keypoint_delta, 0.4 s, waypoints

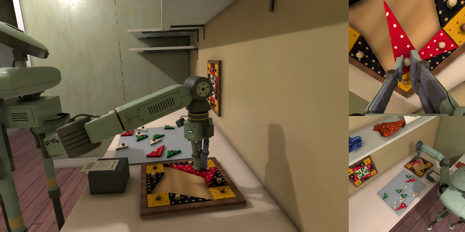R 66 338 684, 0 100 1, 67 -1 75, 11. Base. Camera 426, -1 25 97, 100 4 0

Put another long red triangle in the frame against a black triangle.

R501512446510500497492500499 B500500500
